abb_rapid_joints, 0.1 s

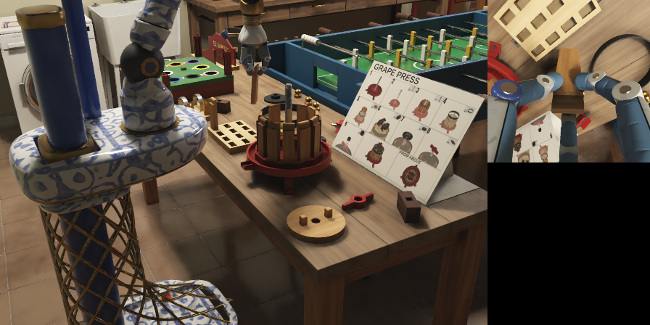R joints -3 25 22 105 -11 52 10, 475 160 230, -1 1 -100, 94 34 0, 19, tips 0 -16 146, 13 8 146, -18 10 149. Torso joints 581. Base. Camera -315 -1265 707, 41 79 -45, 88 -48 -4
MoveAbsJ [-3.4,25.1,21.8,104.7,-10.8,52.5,10.2], vmax, fine, tool0;
g_MoveTo 18.7;
Set_thumb [0.0,-16.0,146.1];
Set_index [12.7,8.2,145.9];
Set_middle [-18.2,10.4,148.8];
Set_torso [580.7];
Set_base [0.0,0.0,0.0];

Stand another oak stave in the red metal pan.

MoveAbsJ [-2.2,25.5,14.8,103.1,-8.7,52.4,24.3], vmax, fine, tool0;
g_MoveTo 3.9;
Set_thumb [0.0,-15.0,145.9];
Set_index [8.5,8.1,144.5];
Set_middle [-12.4,7.8,146.6];
Set_base [-0.2,0.1,0.0];
